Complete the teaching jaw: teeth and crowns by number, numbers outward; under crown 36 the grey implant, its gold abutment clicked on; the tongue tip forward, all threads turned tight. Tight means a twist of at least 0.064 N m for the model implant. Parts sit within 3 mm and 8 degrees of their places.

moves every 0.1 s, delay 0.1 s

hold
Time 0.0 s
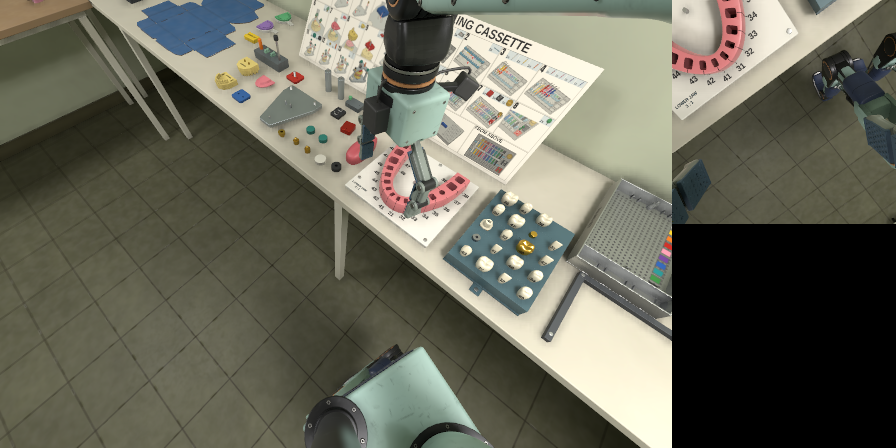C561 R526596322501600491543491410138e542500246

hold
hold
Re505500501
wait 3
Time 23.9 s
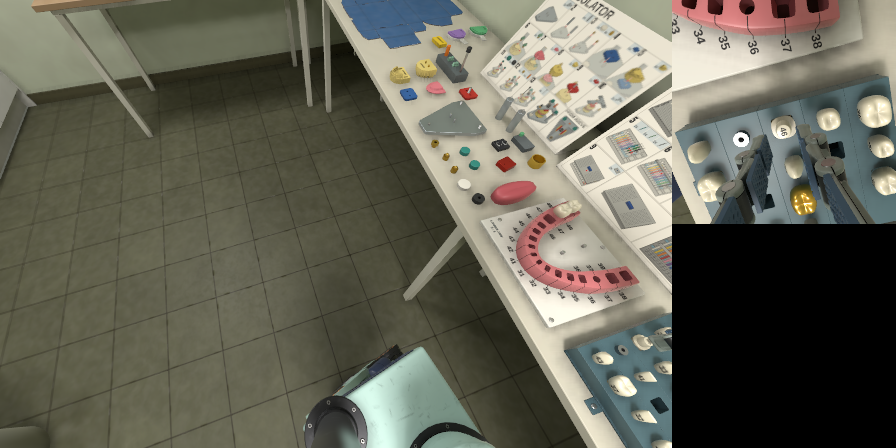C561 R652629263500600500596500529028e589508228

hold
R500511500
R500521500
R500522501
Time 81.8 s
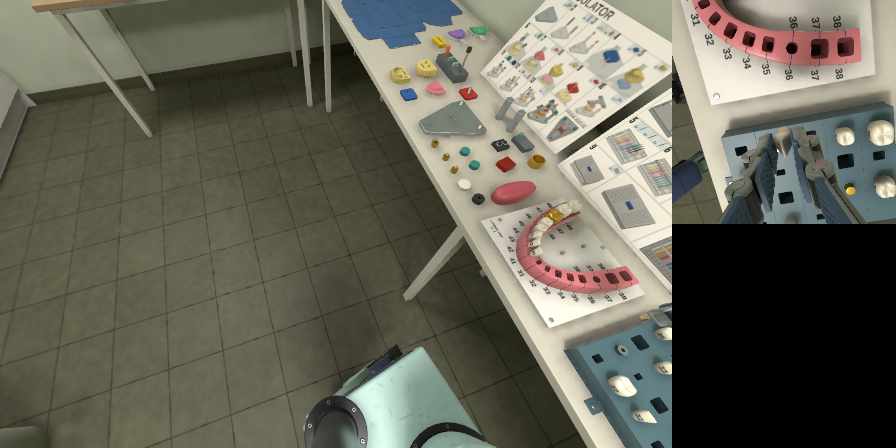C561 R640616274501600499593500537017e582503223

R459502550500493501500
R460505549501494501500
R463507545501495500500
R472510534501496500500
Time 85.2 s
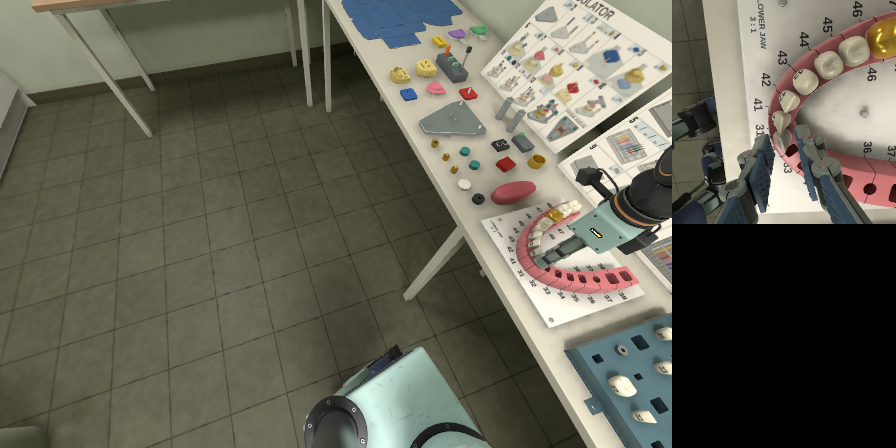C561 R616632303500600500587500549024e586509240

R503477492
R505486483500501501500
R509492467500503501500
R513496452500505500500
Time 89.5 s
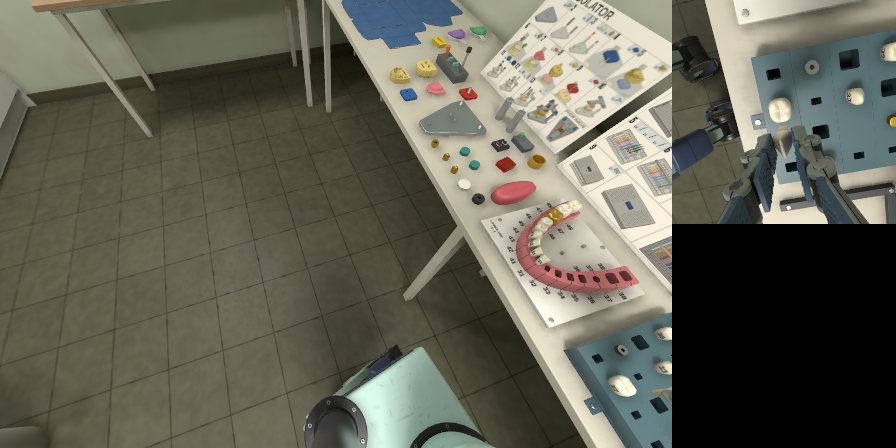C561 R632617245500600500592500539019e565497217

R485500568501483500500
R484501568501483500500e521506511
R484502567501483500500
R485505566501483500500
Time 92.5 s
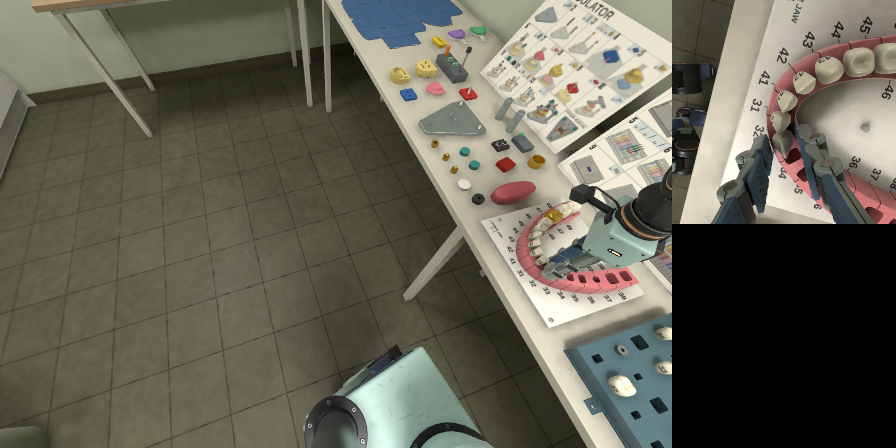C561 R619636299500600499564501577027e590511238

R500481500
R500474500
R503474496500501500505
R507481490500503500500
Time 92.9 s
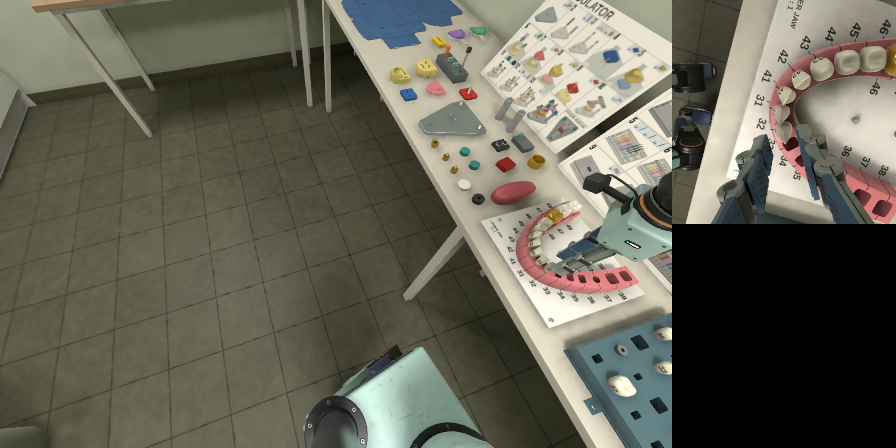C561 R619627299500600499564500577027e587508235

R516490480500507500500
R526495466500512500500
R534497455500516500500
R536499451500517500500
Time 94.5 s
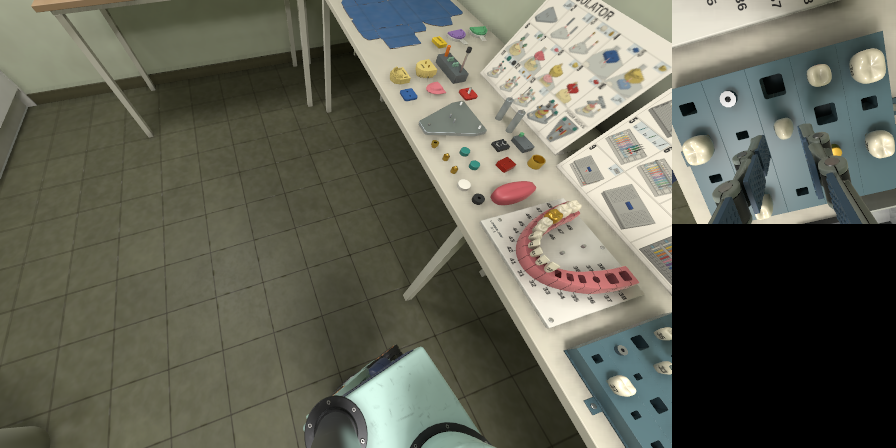C561 R655629251500600499596500529032e592508218

hold
R499500501
hold
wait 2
R501511500
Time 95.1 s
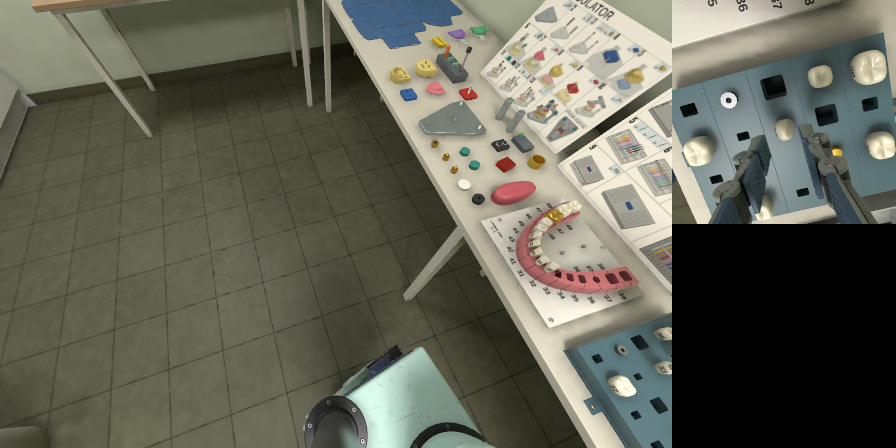C561 R655629252500600499596500529032e592508218

R501521500
R501523500
R500517500
R500510500
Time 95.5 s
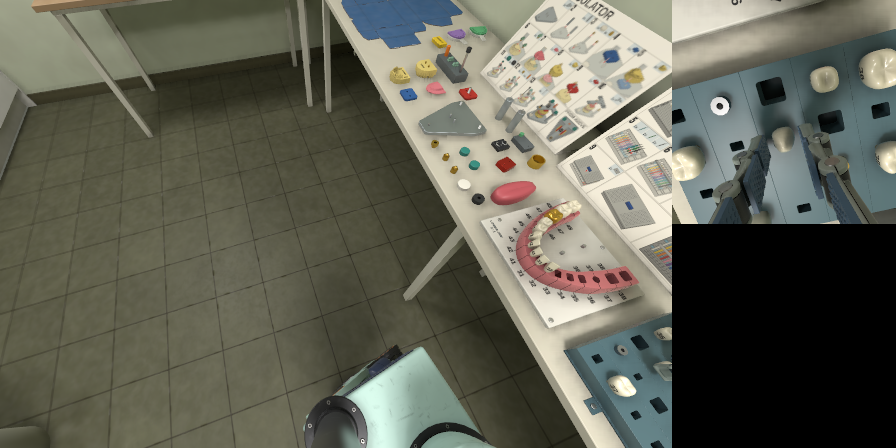C561 R655637252500600499596501529032e595511219

R500505500500500500485
hold
hold
hold
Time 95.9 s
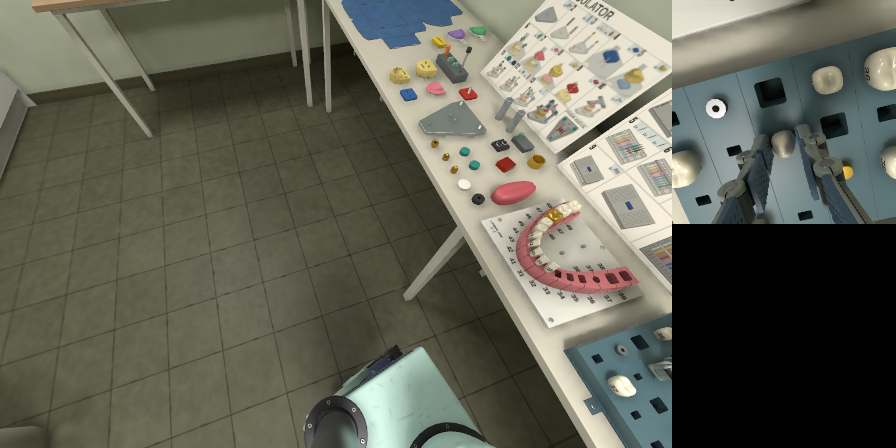C561 R655639252499600499596501529022e597512219

hold
hold
R500500500500500500495
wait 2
R500491500
R500480500
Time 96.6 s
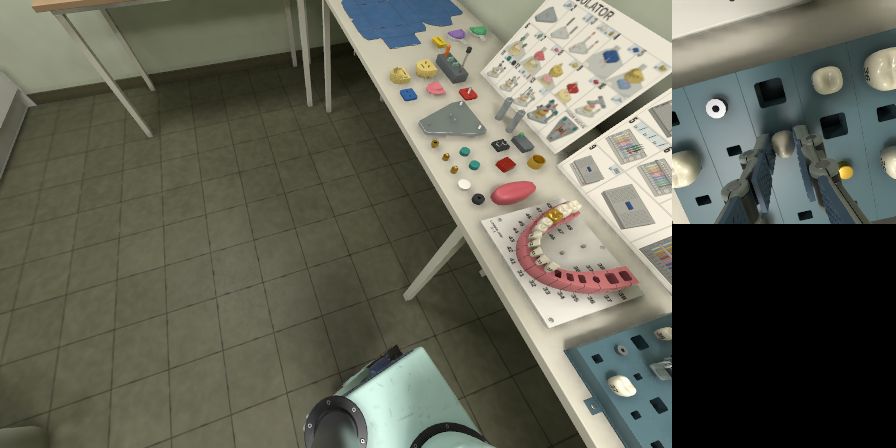C561 R655639252500600499596501529021e597512219

R500468500
R499461501
R495462506500497500500
R490468513500492500500
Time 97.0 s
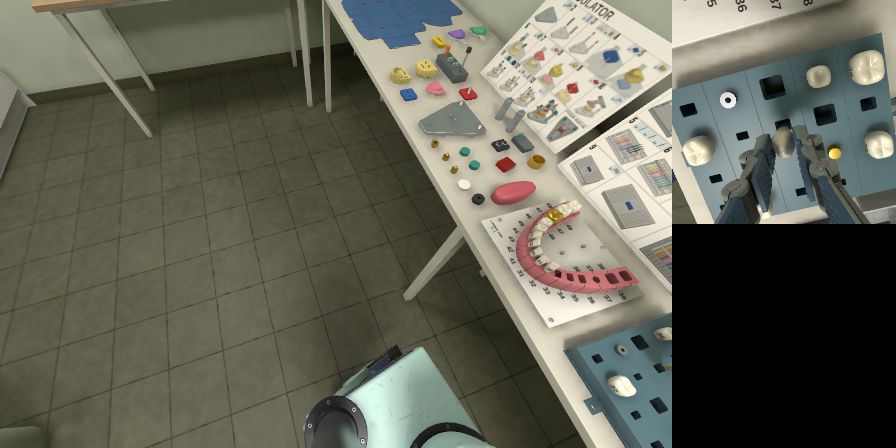C561 R655626252500600499596500529021e590508218

R482479526500486500500
R474489539500480501500
R469496545500476501500
R468499546500474500500
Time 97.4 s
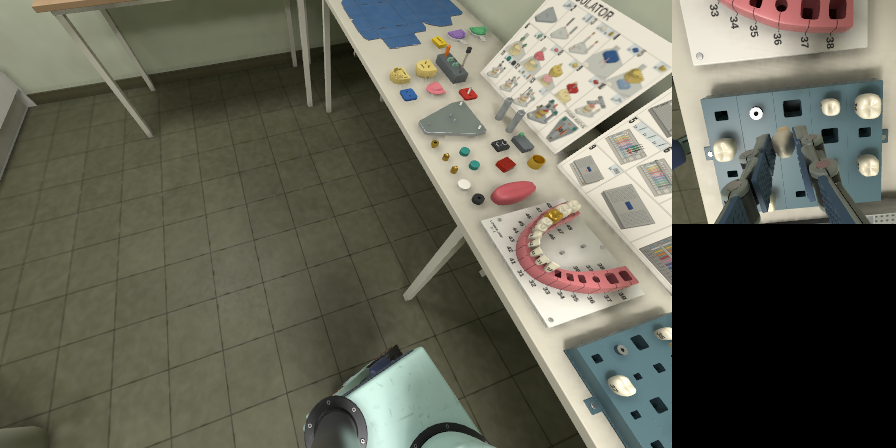C561 R648616263500600500588500547021e583504220

R467501546500474500500
R468502546501475500500
R469505545501476501500e507505511
R471507541501477501500e510507512
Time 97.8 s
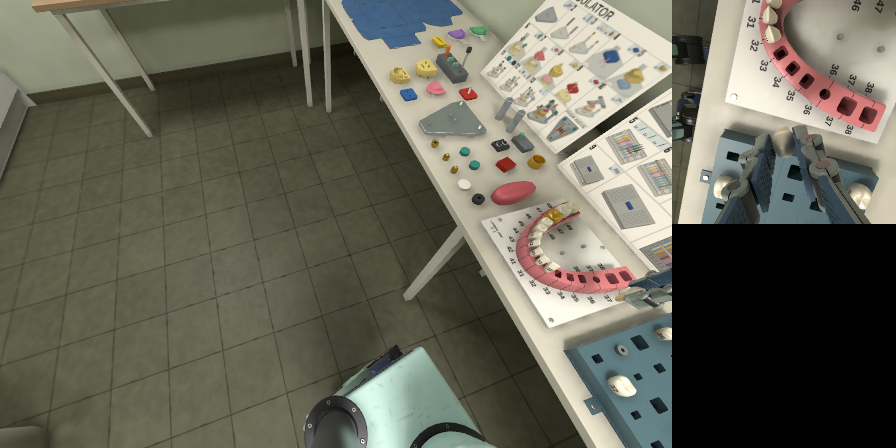C561 R634616282500600499564500577021e582504226

R479510531501483500500e509506511
R487510520501489500500
R494507509
hold
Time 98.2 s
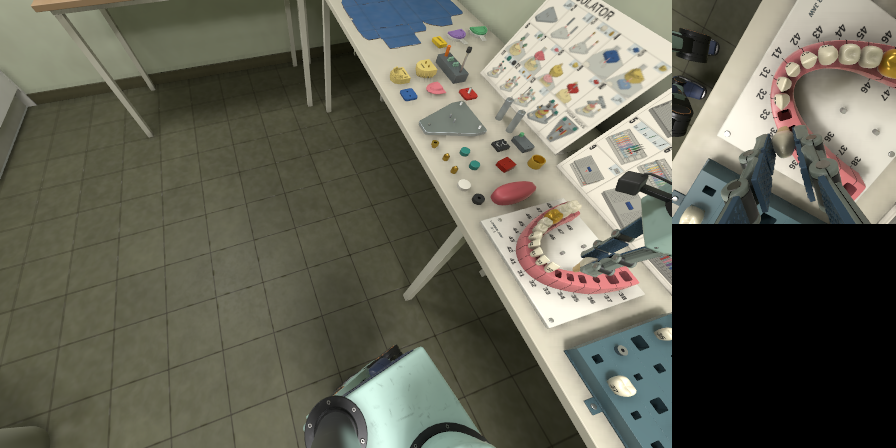C561 R624620296500600500541500591021e586506230

R500500499500500500500
hold
hold
R500500500
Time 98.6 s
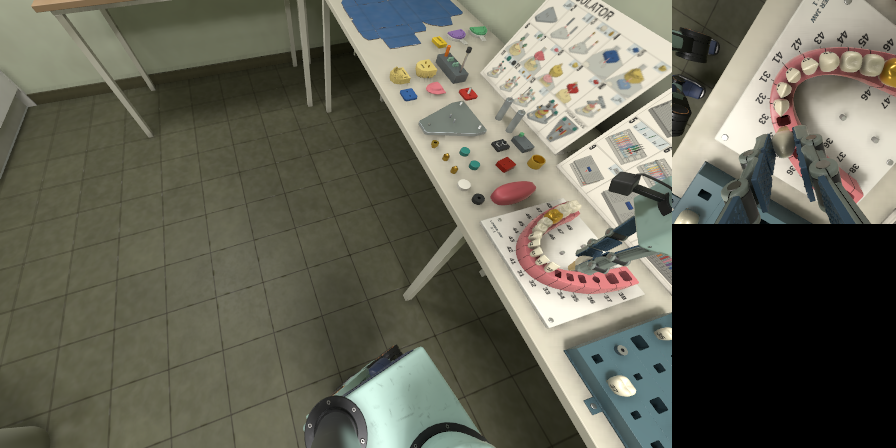C561 R624621297500600500540500592021e586507231

R500506500
R500516500
R500524501
R500526500500500499500
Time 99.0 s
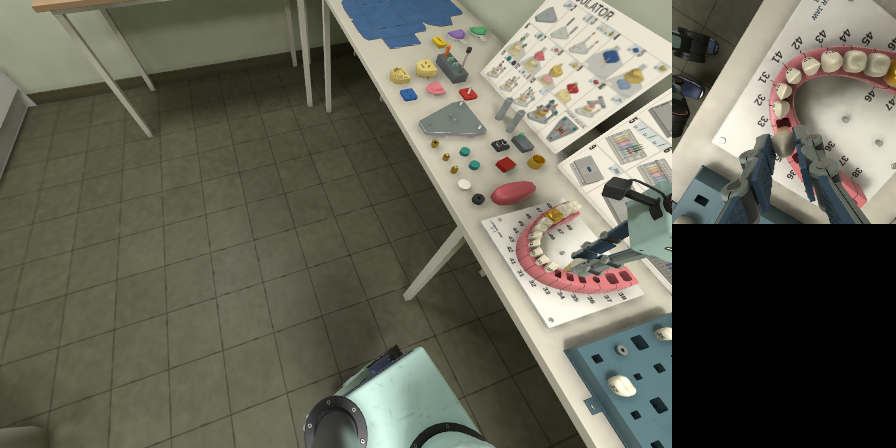C561 R624625297500600500540500592021e588508231

R500523500
R500517500
R500512500500500500500
R500508499
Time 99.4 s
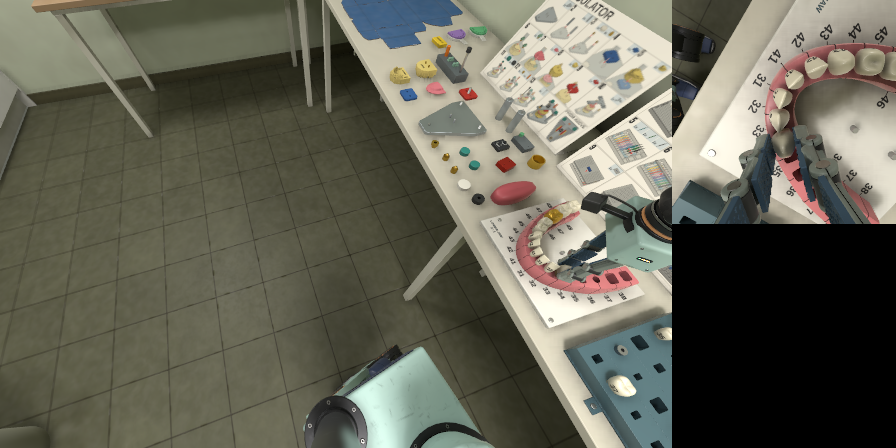C561 R624634297501600500540500592021e592511234

R500504500
hold
hold
R500500500500500500510
hold
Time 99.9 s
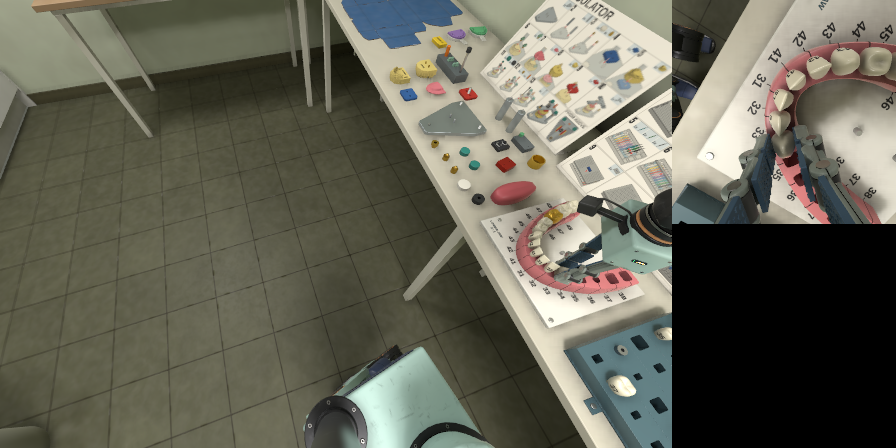C561 R624636297500600499540500592021e593512235

hold
hold
R500497500
R500490500
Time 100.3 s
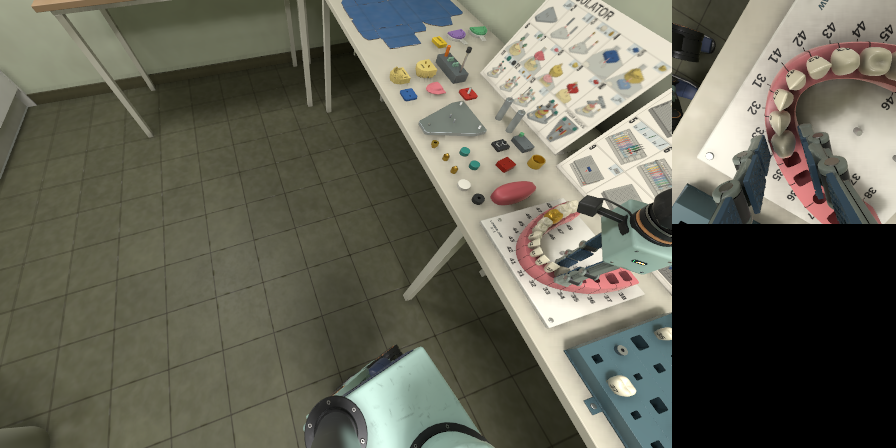C561 R624636297500600499540500592031e593512235

R500482500
R500474500
R502475496500501500500
R504481488500504500500
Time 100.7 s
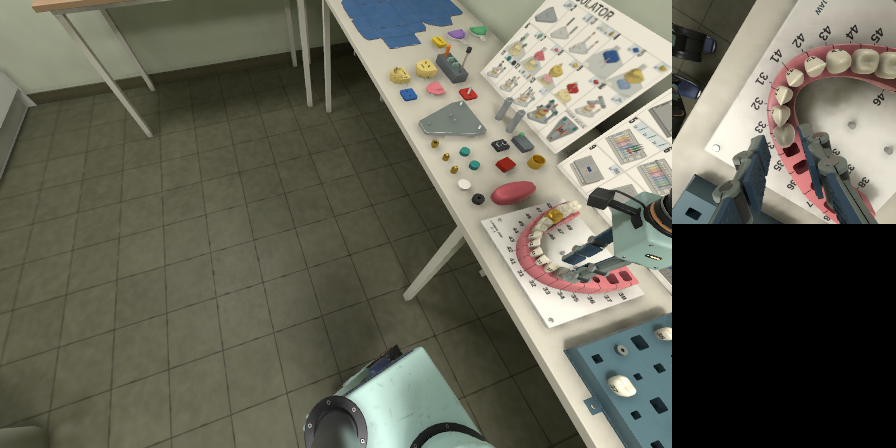C561 R624629297501600500540500591031e589509233

R509489474500509500500
R515495458500515501500
R520498446500519501500
R522499441500520500500
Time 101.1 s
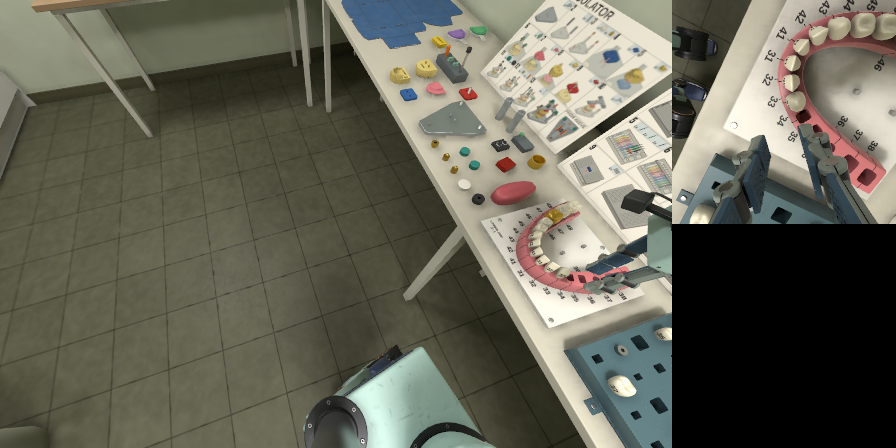C561 R628623286500600500552500585031e584505227

R522499441499521500500
R522500441499521500500
R522501442499521500500
R522502440500521500500
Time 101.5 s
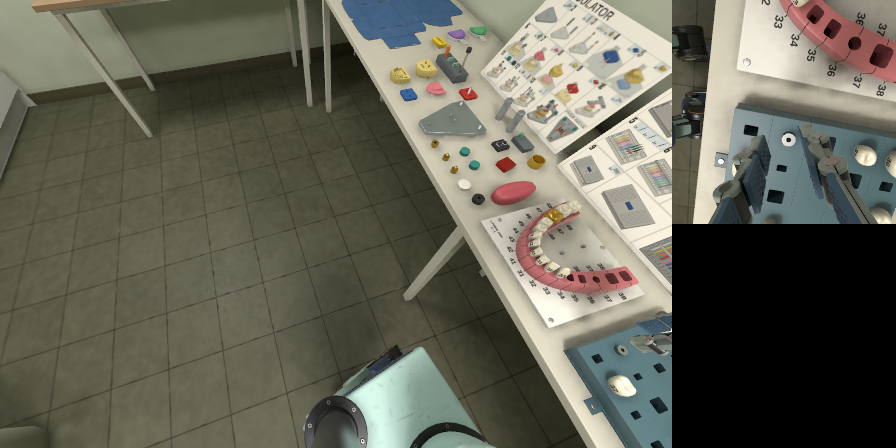C561 R637623261500600500576500565031e579502219

R522504441500520500500
R521508443499520500500
R518511453499517500500
R512514467499511500500
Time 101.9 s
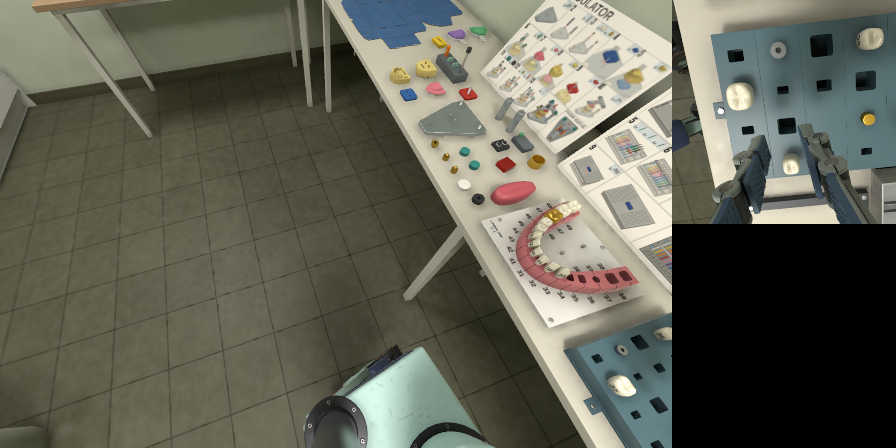C561 R646625236500600500592500539031e580502212

R506512482499506500500
R503506494
hold
hold
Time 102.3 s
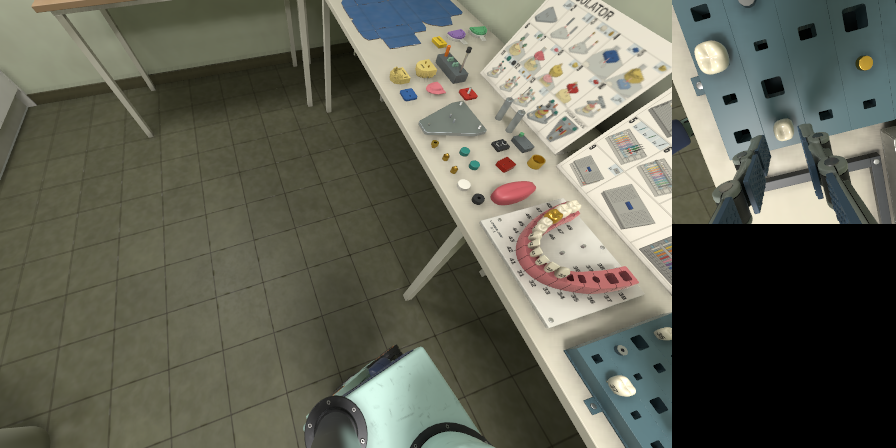C561 R650629226499600500596501529031e584504209

hold
R499511500
R499521500
R500522500
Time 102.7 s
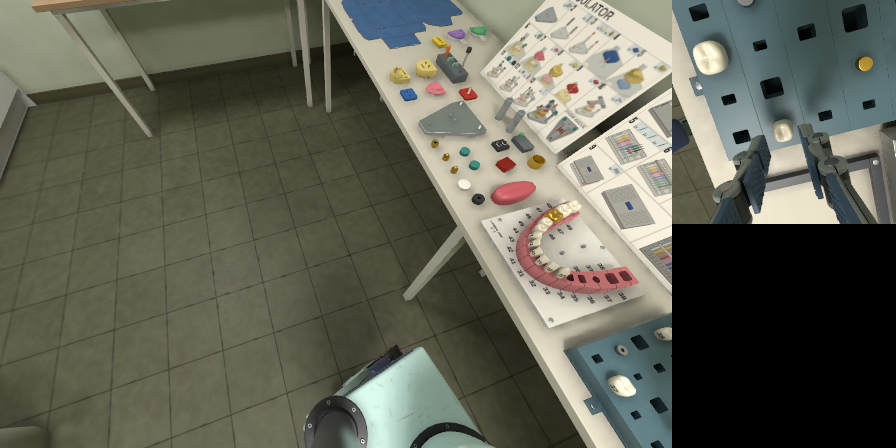C561 R650630226500600499596501529031e585504210

R500516501
R500510501
R500505500500500500485
R500502499
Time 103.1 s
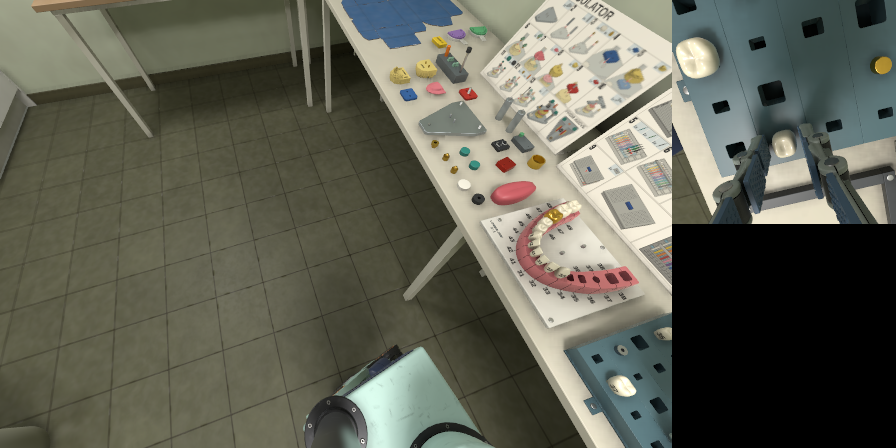C561 R650638226499600499596501529031e589507209

hold
hold
hold
hold
